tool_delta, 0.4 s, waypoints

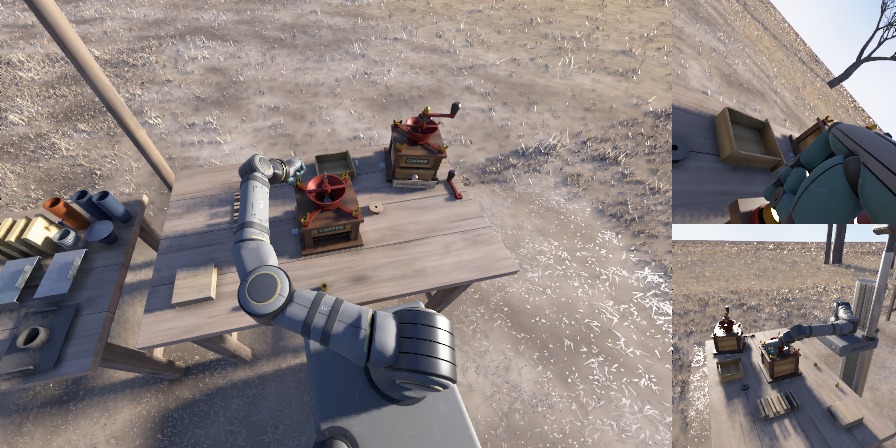R -120 580 596, 14 97 22, 53 -26 81, 0, tips 18 37 68, 15 36 103, 5 37 62. Base. Head -11 54. Camera 1524, 0 81 58, 100 0 0

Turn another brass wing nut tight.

R470493498500500500500t500501500i498506502m500500500 B500500500 E500499
